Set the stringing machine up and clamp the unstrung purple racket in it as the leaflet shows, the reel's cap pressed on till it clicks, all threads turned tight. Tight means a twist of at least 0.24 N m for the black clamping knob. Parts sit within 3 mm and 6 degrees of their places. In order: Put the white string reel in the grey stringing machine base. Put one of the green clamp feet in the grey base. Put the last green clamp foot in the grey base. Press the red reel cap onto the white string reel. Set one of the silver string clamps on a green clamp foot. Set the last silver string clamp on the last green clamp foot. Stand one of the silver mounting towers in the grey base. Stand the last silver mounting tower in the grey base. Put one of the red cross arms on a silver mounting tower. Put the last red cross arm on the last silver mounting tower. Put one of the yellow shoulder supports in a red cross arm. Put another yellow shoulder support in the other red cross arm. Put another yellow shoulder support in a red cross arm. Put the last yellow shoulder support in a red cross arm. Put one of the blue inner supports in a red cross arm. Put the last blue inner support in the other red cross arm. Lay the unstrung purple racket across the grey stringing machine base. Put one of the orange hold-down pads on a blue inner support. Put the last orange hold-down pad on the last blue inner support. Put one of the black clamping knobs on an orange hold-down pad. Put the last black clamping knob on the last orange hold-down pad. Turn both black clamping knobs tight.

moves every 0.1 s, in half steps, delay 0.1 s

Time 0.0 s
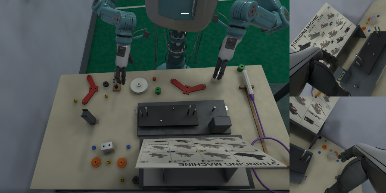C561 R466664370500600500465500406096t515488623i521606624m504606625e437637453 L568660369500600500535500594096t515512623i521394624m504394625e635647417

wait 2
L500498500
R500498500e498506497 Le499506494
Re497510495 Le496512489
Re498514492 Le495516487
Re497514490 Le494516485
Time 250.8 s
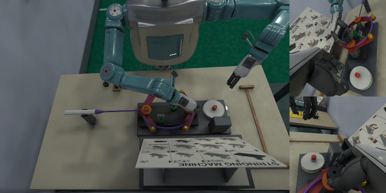C561 R538694339526592530576500435029t516525624i524569625m506569625e447672374 L588677360500600500568500573037t515479624i524428625m506427625e648645432

hold
hold
R500508500
R500514500500502500500
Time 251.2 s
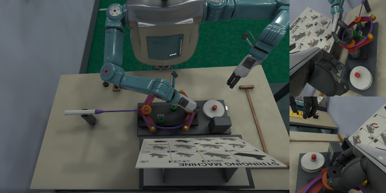C561 R538695339526592530576500435029t516525624i524570625m506569625e447672374 L588677360500600500568500573037t515479624i524428625m506427625e648645432

R500510500500516500500
R499504503500532500500
R499504503500538500500t502518495i499491498m500492497
R499504503500540500500t502521494i499490498m500490497
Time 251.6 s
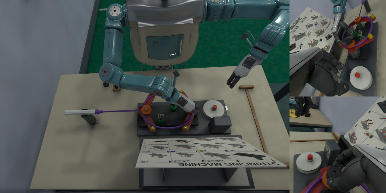C561 R538697339531592526566499425029t516525624i524569625m507569625e445674375 L588677360500600500568500573037t515479624i524428625m506427625e648645432

R499502503500540500500t502523493i498489497m499489496
R499502503500540500500
R499504503503540501500m499490496
R499504503503540501500
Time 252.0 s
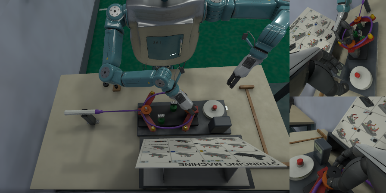C561 R538697339537592516542499409028t516525624i523569625m506568624e444676376 L588677360500600500568500573037t515479624i524428625m506427625e648645432

R500502504500540500500
R500502504500540500500
R500502504500540500500e522502499
R500502504501536502500t501518495i499492498m500492497
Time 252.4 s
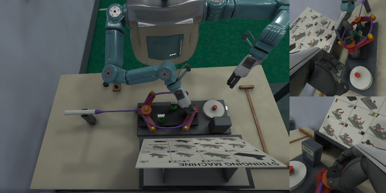C561 R538697340541591505514500401028t516526624i523569625m506568624e447678376 L588677360500600500568500573037t515479624i524428625m506427625e648645432

R501502502501524502500t500506499i500497500m500497500
Rt500499500i500501500m500501500
Rt500499500i500501500
Rt500498500i500502500m500502500
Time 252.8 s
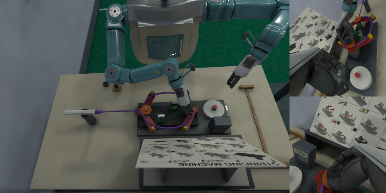C561 R538697340541591499499500400031t516524624i523571625m506570625e450677376 L588677360500600500568500573037t515479624i524428625m506427625e648645432

Rt500498500i500502500m500502500
Rt500494500i500505500m500505500
R500500500i500504500
Rt500496500
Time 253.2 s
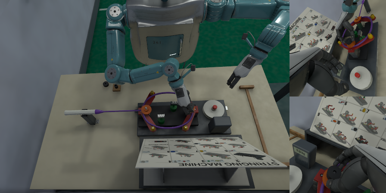C561 R538697340540592500499500400038t516520624i523574625m506573625e450678376 L588677360500600500568500573037t515479624i524428625m506427625e648645432

hold
Rm500501501
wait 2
R496470505499492498500t500497500i500504500m500503500
R488446511497484499500
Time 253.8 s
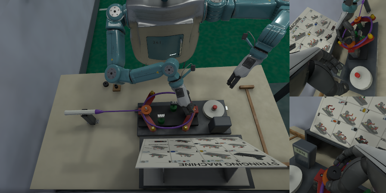C561 R538697340540592500500500400043t516518624i523576625m506576626e450678376 L588677360500600500568500573037t515479624i524428625m506427625e648645432

R467456528496474497500m500503500
R447488544495466496500
R438508553495462496500
R436514554495462496500e402514534
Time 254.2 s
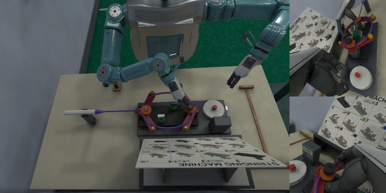C561 R530690347542591505520496402049t515515624i523579625m506579626e441676377 L588677360500600500568500573037t515479624i524428625m506427625e648645432

R439518555495460496500
R437520556496460497500
R437520556495462498500
R439520555494462497500
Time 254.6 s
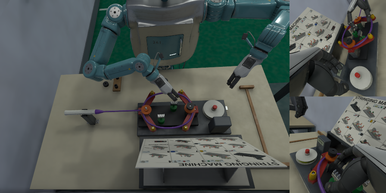C561 R517693359541590513546492412049t515515624i523579625m506579626e421679385 L588677360500600500568500573037t515479624i524428625m506427625e648645432

R438520553494460497500
R436518554495460498500
R435518552495462498500
R436518550495462498500
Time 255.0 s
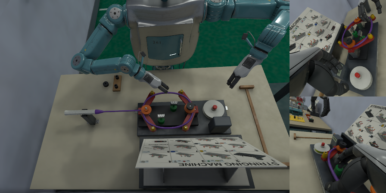C561 R504697370538590519569486429049t515515624i523579625m506579626e403678397 L588677360500600500568500573037t515479624i524428625m506427625e648645432

R432520547493460499500
R430520544493462499500
R429518542491462500500
R428518540491462500500
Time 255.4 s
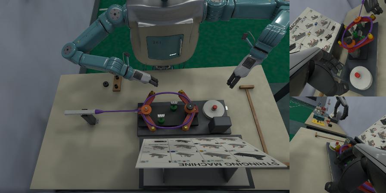C561 R489701380533591524585482451049t515515624i523579625m506579626e390672411 L588677360500600500568500573037t515479624i524428625m506427625e648645432

R428520538491462500500
R426520535491462500500
R425518533491460500500
R424518531490460503500
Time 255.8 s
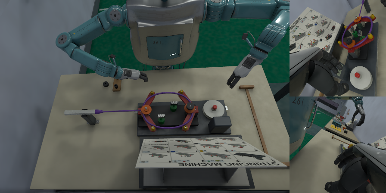C561 R474705388526593524595479478049t515515624i523579625m506579626e383666423 L588677360500600500568500573037t515479624i524428625m506427625e648645432

R424518529490462503500
R422520528490462503500
R420520524490462503500
R419518523488462502500
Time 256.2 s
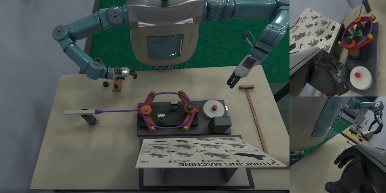C561 R457709394518596523598480506049t515515624i523579625m506579626e380659431 L588677360500600500568500573037t515479624i524428625m506427625e648645432

R420518522488462502500
R420518522489462504500
R420520522488462507500
R418520521487464505500
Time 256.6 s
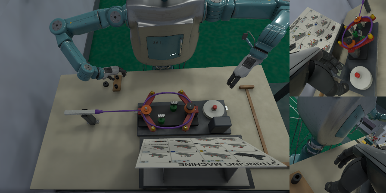C561 R440712398512598518592483534049t515515624i523579625m506579626e378654436 L588677360500600500568500573037t515479624i524428625m506427625e648645432

R419518523487464505500
R420520522487464505500
R428534520485464506500
R437548519485464506500
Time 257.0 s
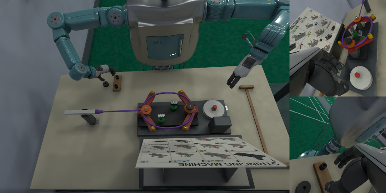C561 R423717402505599509581490558049t515515624i523579625m506579626e377647440 L588677360500600500568500573037t515479624i524428625m506427625e648645432

R457558513485466506500
R477560508488470507500
R492540502493482504500
R498514501
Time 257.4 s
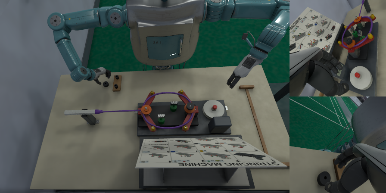C561 R415729405500600500565499576049t515515624i523579625m506579626e377648440 L588677360500600500568500573037t515479624i524428625m506427625e648645432

hold
hold
hold
R500524500t500502500i500499500m500499500
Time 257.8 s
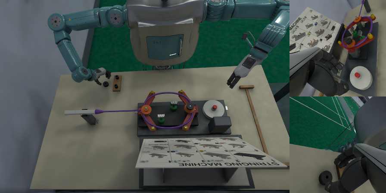C561 R415729405500600500565500576049t515515624i523579625m506579626e377649440 L588677360500600500568500573037t515479624i524428625m506427625e648645432

R500548500t500507499i500497500m500497499
R500552500t500502500i501500500m500499500
R500540500t500506500i500498500m500497500
R500522500t500498500i500499500m500499500
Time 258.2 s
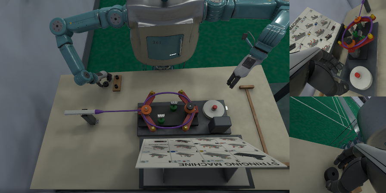C561 R415738405500600500565500576044t515519624i524578625m506578625e378653438 L588677360500600500568500573037t515479624i524428625m506427625e648645432

hold
hold
Rt500502500i500497500m500497500
Rt500509500i500492500m500492500
Rt500501500i500498500m500499500
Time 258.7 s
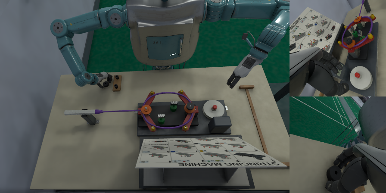C561 R415740405500600500565500576043t515518624i524577625m506576625e378655438 L588677360500600500568500573037t515479624i524428625m506427625e648645432

Rt500511498i500495499m500495499
Rt499500500i500498500m500498500
Rt500502500i500496500m500496500
Rt500501500i500499500m500499500
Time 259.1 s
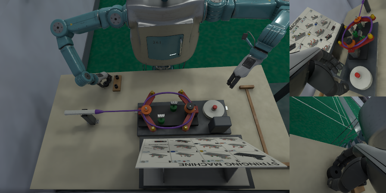C561 R415740405500600500565500576032t515524624i524571625m506571625e378655438 L588677360500600500568500573037t515479624i524428625m506427625e648645432

Rt501514497i499495499m500495498
Rt502525492i499490497m500490496
Rt503528491i499488497m500488496
Ri499486496m500486495
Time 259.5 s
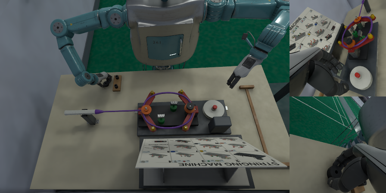C561 R415740405500600500565500576028t515527623i524569625m506570625e378655438 L588677360500600500568500573037t515479624i524428625m506427625e648645432

hold
hold
Ri498487497
Rt502525492i498488497
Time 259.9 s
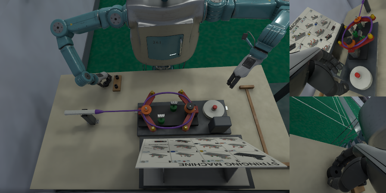C561 R415740405500600500565500576027t516527624i524569625m507570625e378655438 L588677360500600500568500573037t515479624i524428625m506427625e648645432

Rt502524492i498489497m499487496
R504482495t502523493m499488496
R514452488500504500500t502522493i498490497
R530436472500506500500t502521493m499489496
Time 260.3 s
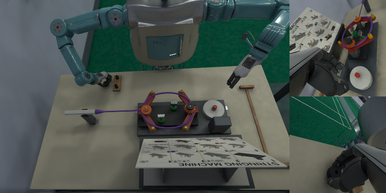C561 R416737404500600500565500576028t515527624i524569625m506570625e378655438 L588677360500600500568500573037t515479624i524428625m506427625e648645432

R552438450500508500500t502521494i499490498
R568448434500510500500e511542455
R573452429500510500500t502522493
R574452431500510500500
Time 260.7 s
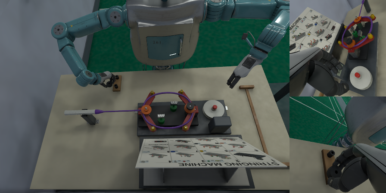C561 R427725393500600500570500572028t516527624i524569625m506570625e379658433 L588677360500600500568500573037t515479624i524428625m506427625e648645432

R575454430500512500500t502521493
R574454428500512500500
R573454429500510500500t502520494
R574454431499510498500
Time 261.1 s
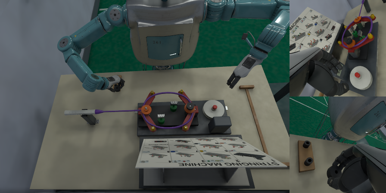C561 R443715378500600500575500566028t516527624i524569625m506570625e385668418 L588677360500600500568500573037t515479624i524428625m506427625e648645432

R575454430499510498500
R574454428499510498500e555502419
R573454429500510500500
R574454431500512500500
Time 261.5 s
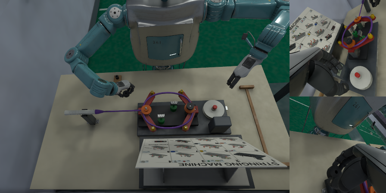C561 R459705364500600500580500560028t516527624i524569625m506570625e397671401 L588677360500600500568500573037t515479624i524428625m506427625e648645432

R575454430497512499500
R574454431497510499500
R570454433500510500500
R564460439500508500500
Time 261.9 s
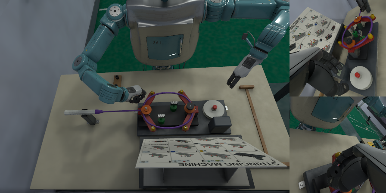C561 R475695349500600500584500554028t516527624i524569625m506570625e411668386 L588677360500600500568500573037t515479624i524428625m506427625e648645432

R556466448497508499500
R538476465497506499500
R518488483
hold
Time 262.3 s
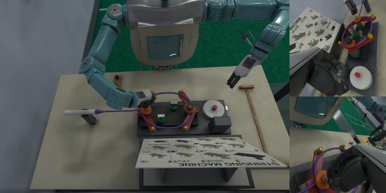C561 R485688340500600500587500550028t516527624i524569625m506570625e424663377 L588677360500600500568500573037t515479624i524428625m506427625e648645432

hold
hold
hold
R497514499
R498526501
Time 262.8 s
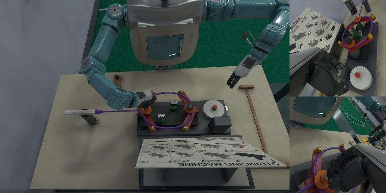C561 R485688340500600500587500550028t516527624i524569625m506570625e425663377 L588677360500600500568500573037t515479624i524428625m506427625e648645432

R500528500
R500522500
R500516500
R500512500
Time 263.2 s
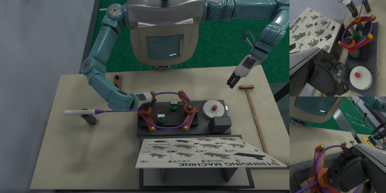C561 R485694340500600500587500550028t516527624i524569625m506570625e425665378 L588677360500600500568500573037t515479624i524428625m506427625e648645432

R500510500
R500508500
R500506500
R500502500
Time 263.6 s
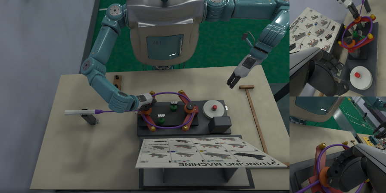C561 R485696340500600500587500550028t516527624i524569625m506570625e425667378 L588677360500600500568500573037t515479624i524428625m506427625e648645432

hold
hold
R500506500t501519494i498490497m501490497
R500514500502502499500
R500512500500512500500
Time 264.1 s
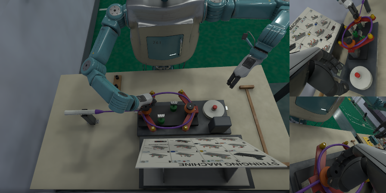C561 R485696340500600500587500550028t516527624i524569625m506570625e424667378 L588677360500600500568500573037t515479624i524428625m506427625e648645432

R500504500498528501500e475502512
R500504500499562503500t501521493m499489496
R499504498501594502500
R499504498500610500500
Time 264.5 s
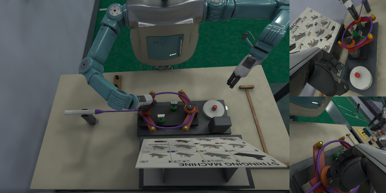C561 R485698340499600500596501529028t515526624i524569625m507570625e419668381 L588677360500600500568500573037t515479624i524428625m506427625e648645432

R499504498499614498500t502523493i498489497
R499504498499616498500
R499504498499616498500
R499504498500616500500
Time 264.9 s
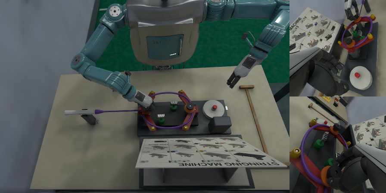C561 R485698340499600500587501451028t515526624i524569625m506570625e408670389 L588677360500600500568500573037t515479624i524428625m506427625e648645432

R498504497500616500500
R498504497500616500500
R498504497498616501500
R498504497498610501500e575492453
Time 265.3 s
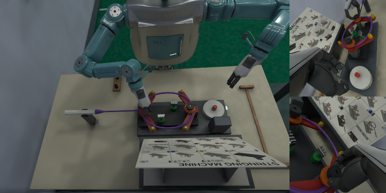C561 R485698340500600501523501403028t516526624i523569625m506569625e413672386 L588677360500600500568500573037t515479624i524428625m506427625e648645432

R498504497500602500500t502523493i499490498e565452452
R496502497499574503500t501511497i500495499m500495498e538438462
R495502498499536503500t501500500i500501500m500500501
Rt500499500m500501500
